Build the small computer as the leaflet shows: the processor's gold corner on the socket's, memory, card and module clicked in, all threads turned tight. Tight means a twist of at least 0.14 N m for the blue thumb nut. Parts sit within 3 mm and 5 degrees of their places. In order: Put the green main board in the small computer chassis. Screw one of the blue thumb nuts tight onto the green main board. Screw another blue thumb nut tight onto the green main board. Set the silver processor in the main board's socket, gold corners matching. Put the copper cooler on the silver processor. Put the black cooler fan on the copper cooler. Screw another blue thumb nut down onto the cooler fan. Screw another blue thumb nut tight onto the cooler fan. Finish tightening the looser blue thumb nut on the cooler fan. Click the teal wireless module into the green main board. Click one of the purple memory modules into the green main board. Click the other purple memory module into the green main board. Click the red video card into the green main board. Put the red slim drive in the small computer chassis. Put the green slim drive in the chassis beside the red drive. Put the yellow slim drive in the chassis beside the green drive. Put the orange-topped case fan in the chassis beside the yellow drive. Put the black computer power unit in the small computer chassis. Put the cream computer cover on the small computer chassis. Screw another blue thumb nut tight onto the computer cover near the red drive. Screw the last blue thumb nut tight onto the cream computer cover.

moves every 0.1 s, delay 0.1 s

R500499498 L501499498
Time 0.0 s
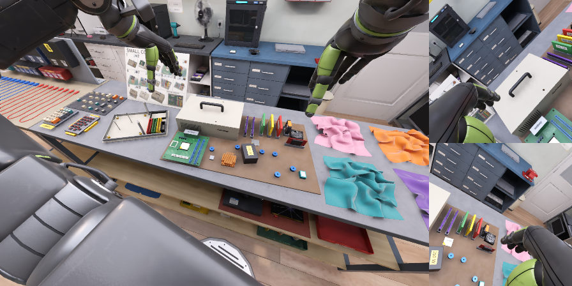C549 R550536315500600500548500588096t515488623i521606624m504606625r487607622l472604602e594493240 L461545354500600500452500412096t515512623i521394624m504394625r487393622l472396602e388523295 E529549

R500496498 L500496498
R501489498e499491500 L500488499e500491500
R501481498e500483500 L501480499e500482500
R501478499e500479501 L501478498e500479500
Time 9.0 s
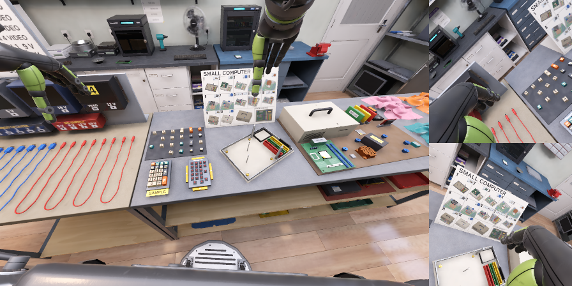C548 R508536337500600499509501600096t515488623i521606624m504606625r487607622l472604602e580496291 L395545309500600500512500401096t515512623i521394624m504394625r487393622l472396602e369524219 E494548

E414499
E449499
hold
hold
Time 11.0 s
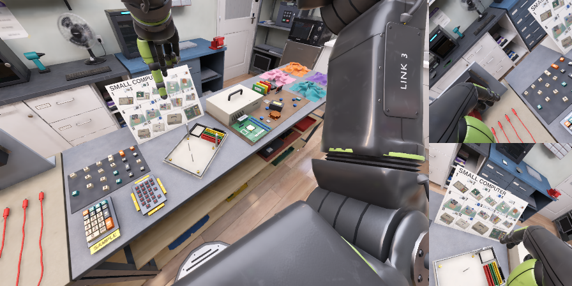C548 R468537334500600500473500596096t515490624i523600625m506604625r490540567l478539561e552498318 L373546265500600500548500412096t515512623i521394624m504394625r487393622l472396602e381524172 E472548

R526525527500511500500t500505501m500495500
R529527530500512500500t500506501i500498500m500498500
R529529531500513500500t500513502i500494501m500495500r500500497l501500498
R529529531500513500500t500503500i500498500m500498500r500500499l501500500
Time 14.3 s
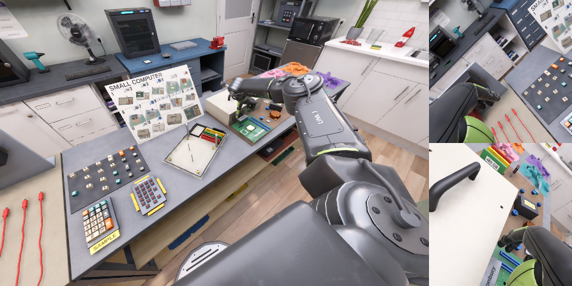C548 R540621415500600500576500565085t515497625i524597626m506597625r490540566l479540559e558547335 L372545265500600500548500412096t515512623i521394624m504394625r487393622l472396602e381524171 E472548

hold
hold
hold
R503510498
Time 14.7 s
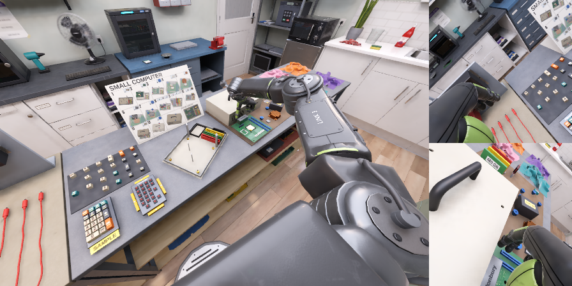C548 R540621415500600500576500565085t515497625i524597626m506597625r490540566l479540559e558547335 L373545265500600500548500412096t515512623i521394624m504394625r487393622l472396602e381524171 E472548

R504521497 L501499499
R503521497
R501514499
R500507499
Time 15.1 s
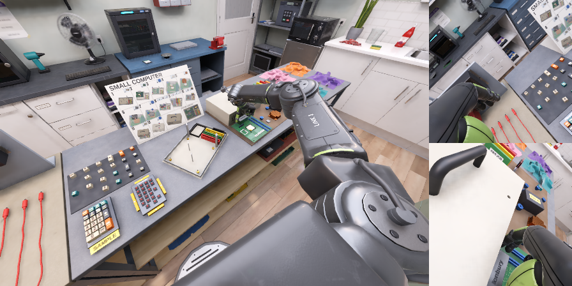C548 R540629414500600500576500565085t515497625i524597626m506597625r490540566l479540559e557551336 L373545265500600500548500412096t515512623i521394624m504394625r487393622l472396602e381524171 E472548

R500501499
hold
hold
Rt500504500i500497500m500495500
R501499499
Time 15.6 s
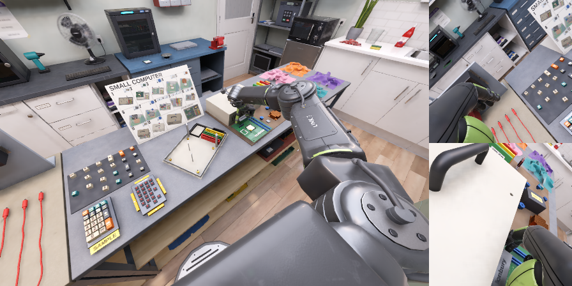C548 R540630414500600500576500565083t515498625i524596626m506596625r490540566l479540559e557552336 L373545265500600500548500412096t515512623i521394624m504394625r487393622l472396602e381524171 E472548

Rm500495500
Rt500503500i500497500m500495500
Rt500503500m500495500
Rt500503500m500495500
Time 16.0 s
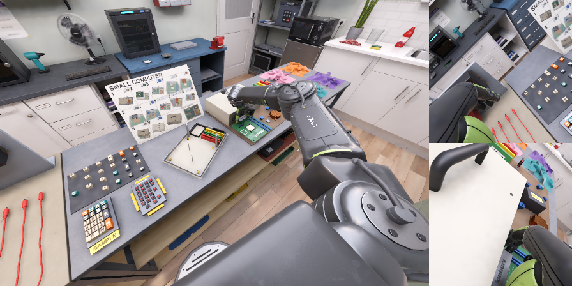C548 R540630414500600500576500565073t515502625i524592626m506589625r490540566l479540559e557552336 L373545265500600500548500412096t515512623i521394624m504394625r487393622l472396602e381524171 E472548

Rt500503500i500498500m500495500
Rt500503500i500498500m501500500
Rt500503500i500497500m500501500
Rt500498500
Ri500498500
Ri500497500
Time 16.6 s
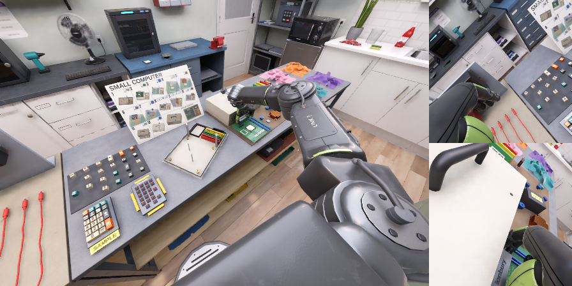C548 R540630414500600500576500565070t515503625i524588626m506589625r490540566l479540559e557552336 L373545265500600500548500412096t515512623i521394624m504394625r487393622l472396602e381524171 E472548

hold
Rt500498500
Rt500505500i500499500m500497500r500500499
Rt501518500i499493500m500491499r500500497l500500498
Rt501530497i499487499m500485497
Rt501530496i499485499m500485497r500500497l501500497
Rt502531495i499483498m500483497r500500497
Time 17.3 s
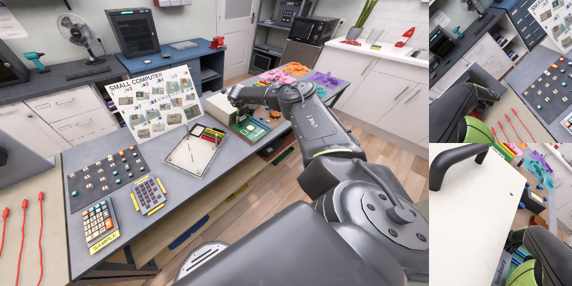C548 R540630414500600500576500565064t515507625i524586626m506586625r490540563l479540557e557552336 L373545265500600500548500412096t515512623i521394624m504394625r487393622l472396602e381524171 E472548

Rt502531495m500483497r500500497l501501498
Rr500500497l500500498
Rr500500497l500500498
hold
Rt502532495r500501497l500501498
hold
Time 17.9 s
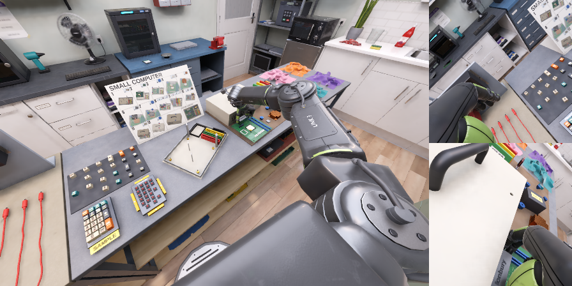C548 R540630414500600500576500565064t515506625i524585625m506586625r490540559l479540554e557552336 L373545265500600500548500412096t515512623i521394624m504394625r487393622l472396602e381524171 E472548

R500493499
R500482499r500501499l500501498
R501475499
R501474499
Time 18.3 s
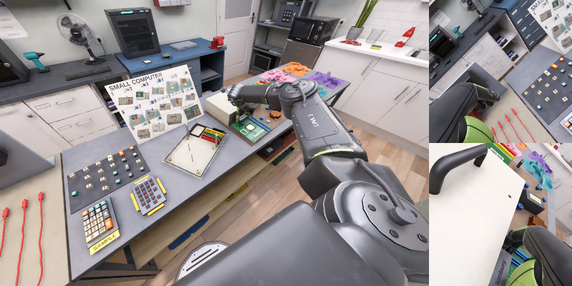C548 R540625414500600500576500565064t516507625i524585625m507586625r490541557l478541551e559548335 L373545265500600500548500412096t515512623i521394624m504394625r487393622l472396602e381524171 E472548

R501482499r499502499
R500490499499500500500
hold
R500498499
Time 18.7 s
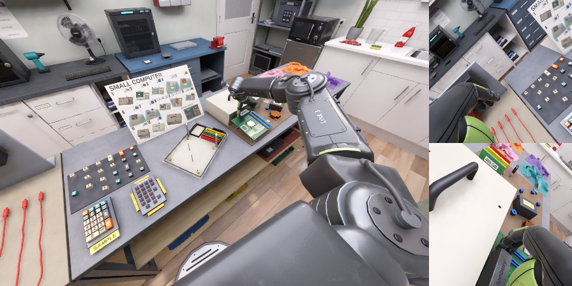C548 R540620414499600500576501565064t516507625i524586625m507586625r490543556l478542551e559546335 L373545265500600500548500412096t515512623i521394624m504394625r487393622l472396602e381524171 E472548

hold
hold
hold
R502497498
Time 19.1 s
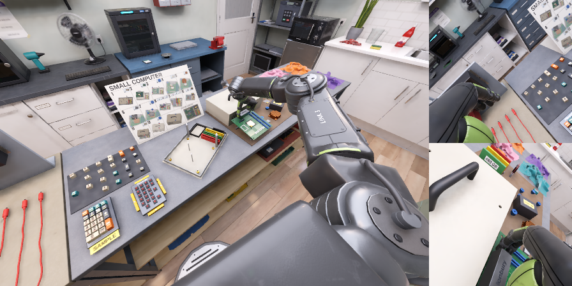C548 R540620414499600500576501565064t516507625i524586625m507586625r490543556l478542551e559546335 L373545265500600500548500412096t515512623i521394624m504394625r487393622l472396602e381524171 E472548

hold
hold
hold
R500481499
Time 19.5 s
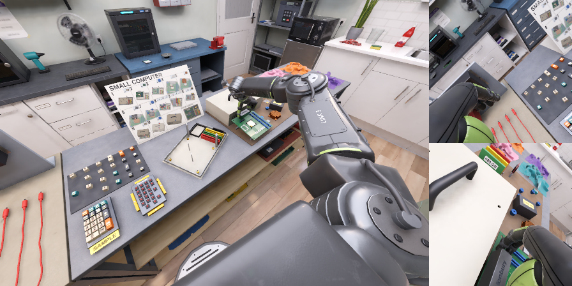C548 R541620414499600500576501565064t516507625i524586625m507586625r490543556l478542551e560546335 L373545265500600500548500412096t515512623i521394624m504394625r487393622l472396602e381524171 E472548

R499463498
R497452496
R491452492499499499500
R476464484499497498500
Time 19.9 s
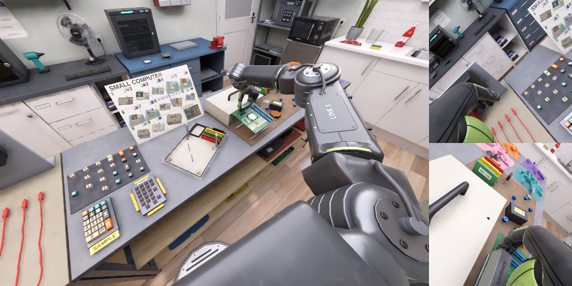C548 R539602413500600500575501566064t516507625i524586625m507586625r490543556l478542551e562537334 L373545265500600500548500412096t515512623i521394624m504394625r487393622l472396602e381524171 E472548

R462480476499494498500e491484499
R456492473499494498500e486489501
R455496471498494498500e482492502
R455498471498494498500
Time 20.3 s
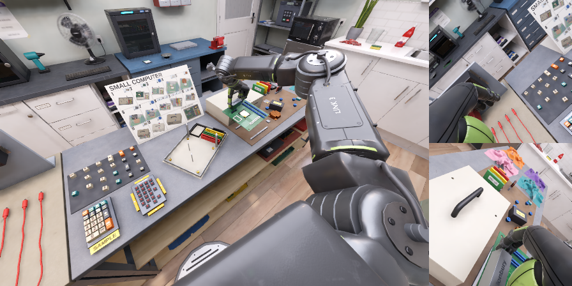C548 R520597402502600498569499572064t516507625i524586625m507586625r490543556l478542551e558532334 L373545265500600500548500412096t515512623i521394624m504394625r487393622l472396602e381524171 E472548

R456498471499494498500
R456498471499494498500
R455498471498494498500
R455499471498493498500
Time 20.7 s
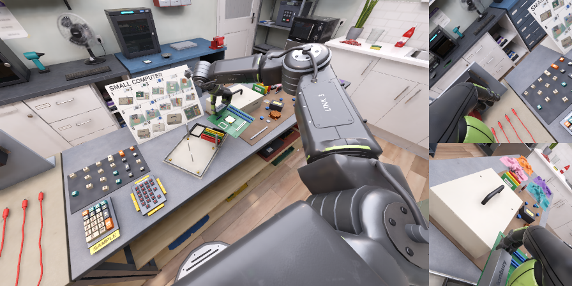C548 R500597389506600497562498578064t516507625i524586625m507586625r490543556l478542551e547530334 L373545265500600500548500412096t515512623i521394624m504394625r487393622l472396602e381524171 E472548

R456499472498493498500
R455498471498494498500
R456498471498494498500
R457499471498494498500
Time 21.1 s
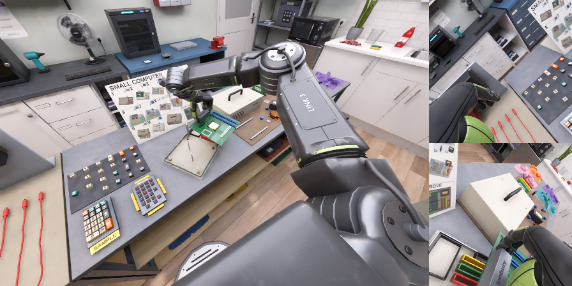C548 R480597377509600496554499584064t516507625i524586625m507586625r490543556l478542551e533530333 L373545265500600500548500412096t515512623i521394624m504394625r487393622l472396602e381524171 E472548

R457499472498494499500t500532495i499484499m499483496
R456498472499494499500
R459501473499494498500
R471518480499495498500
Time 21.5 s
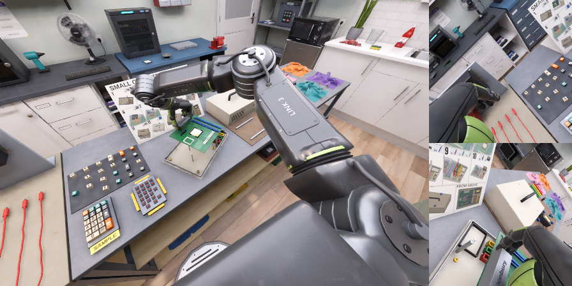C548 R461597365512599495546499589064t515507624i524586625m506586625r490543556l478542551e517531329 L373545265500600500548500412096t515512623i521394624m504394625r487393622l472396602e381524171 E472548

R484533489
R495533496
R501524499
R503511500
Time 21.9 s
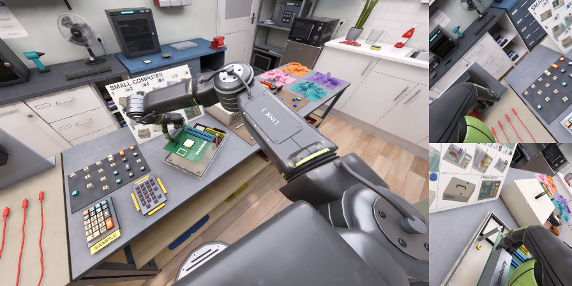C548 R456611362513599495544499590064t515507624i524586625m506586625r490543556l478542551e511539328 L373545265500600500548500412096t515512623i521394624m504394625r487393622l472396602e382524171 E472548

hold
R501498499
hold
hold
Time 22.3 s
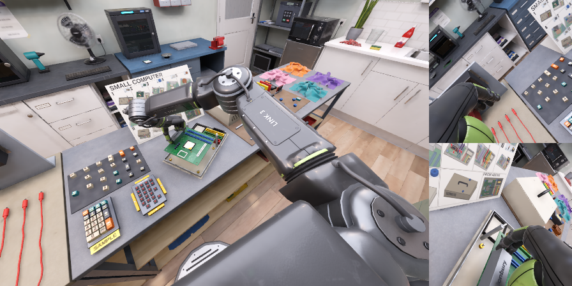C548 R456612362513599495544499590064t515507624i524586625m506586625r490543556l478542551e511540328 L373545265500600500548500412096t515512623i521394624m504394625r487393622l472396602e382524171 E472548

hold
R502498500
R502498501
hold
hold
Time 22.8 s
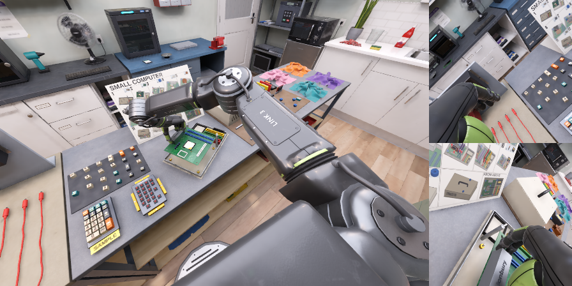C548 R456612362512599495544499590064t515507624i524586625m506586625r490543556l478542551e511540328 L373545265500600500548500412096t515512623i521394624m504394625r487393622l472396602e381524171 E472548

hold
R502501500499500499500
R501504500498500498500
R501505500498500498500
R501504499
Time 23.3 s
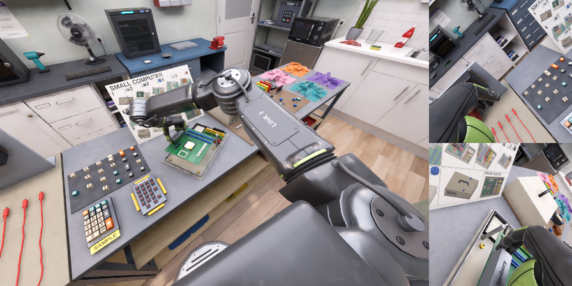C548 R456614362514599493544500590064t515507624i524586625m506586625r490543556l478542551e510542328 L373545265500600500548500412096t515512623i521394624m504394625r487393622l472396602e381524171 E472548

R502503499500500499500
R502502499
hold
R501499500
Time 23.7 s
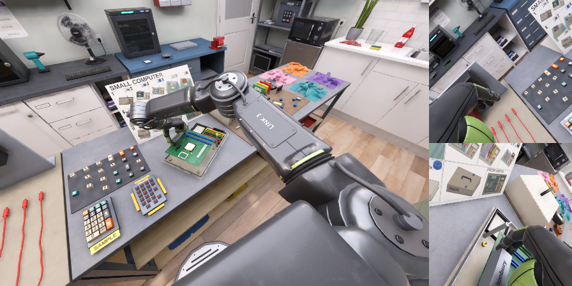C548 R456616362515599493544500590064t515507624i524586625m506586625r490543556l478542551e509543328 L373545265500600500548500412096t515512623i521394624m504394625r487393622l472396602e382524171 E472548

hold
hold
R502505499
R502512499
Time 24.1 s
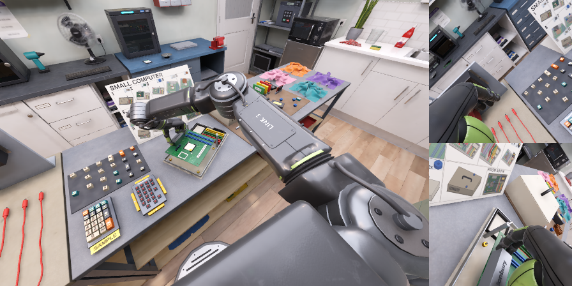C548 R456616363515599493544500590064t515507624i524586625m506586625r490543556l478542551e509543328 L373545265500600500548500412096t515512623i521394624m504394625r487393622l472396602e382524171 E472548

R501515499
R501514500
R501512500
R502510499
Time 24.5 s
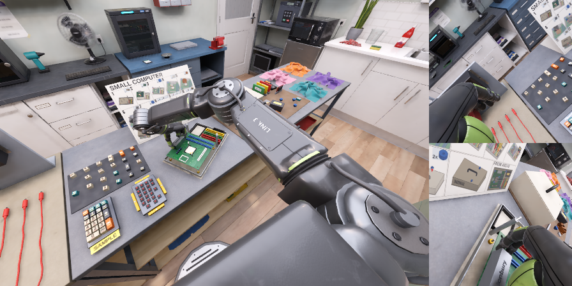C548 R456624363515599493544500590064t515507624i524586625m506586625r490543556l478542551e508548327 L373545265500600500548500412096t515512623i521394624m504394625r487393622l472396602e382524171 E472548

R502505499
R501500499499500500500
hold
hold
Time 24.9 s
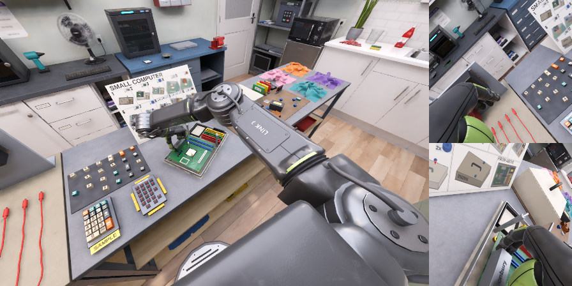C548 R456626362515599492544500590064t515507624i524586625m506586625r490543556l478542551e507549327 L373545265500600500548500412096t515512623i521394624m504394625r487393622l472396602e382524171 E472548

R501501500500500499500
R501503500
R502503499500500499500
R502502499
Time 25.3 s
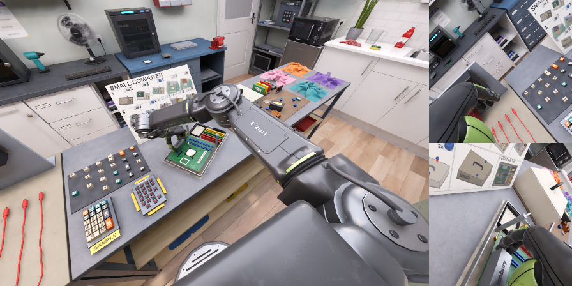C548 R456628363516598492544500590064t515507624i524586625m506586625r490543556l478542551e507550327 L373545265500600500548500412096t515512623i521394624m504394625r487393622l472396602e382524171 E472548

hold
hold
hold
hold
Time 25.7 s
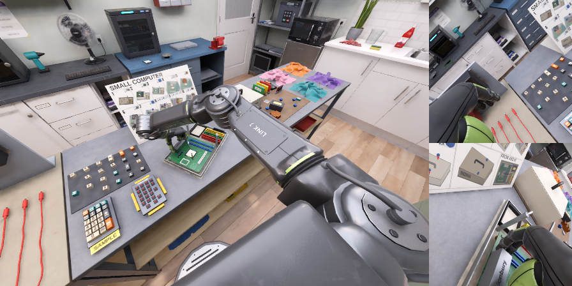C548 R456628362516598492544500590064t515507624i524586625m506586625r490543556l478542551e506550327 L373545265500600500548500412096t515512623i521394624m504394625r487393622l472396602e382524171 E472548

R501501500500501500500
R501504499
R501503499500500500500
hold
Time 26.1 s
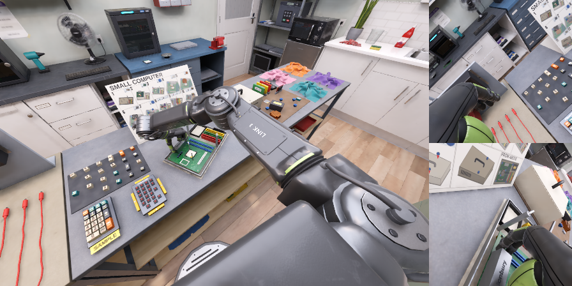C548 R456630362516598492545500589064t515507624i524585625m506586625r490543556l478542551e506552326 L373545265500600500548500412096t515512623i521394624m504394625r487393622l472396602e382524171 E472548

hold
R502500499500500501500t501524498i499488500m500487498
Rt500508500i500496500m500496499
Rt500499500i500501500m500501500
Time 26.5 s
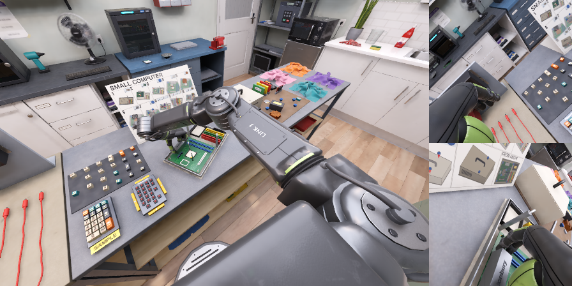C548 R456630363514599493545500589065t515506625i524586625m506586626r490543556l478542551e507551327 L373545265500600500548500412096t515512623i521394624m504394625r487393622l472396602e381524171 E472548

Rt500497500i500503500m500503500
Rt500496500i500505500m500505500
Rt500493500i500508500m500508500r500498504l500498504
Rt500496500i500505500m500505500r500499504l500499503
Rr500498507l501498506
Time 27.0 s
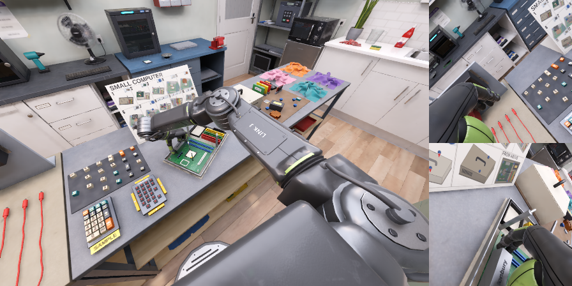C548 R456630362515599492545500589079t515499624i524593625m506593626r490542558l478540553e506552327 L373546265500600500548500412096t515512623i521394624m504394625r487393622l472396602e382524171 E472548

Rt500501500r500500504l501500503
Rr500500503l500500503
R501496499r500500502l500500502
R502484500r500500502
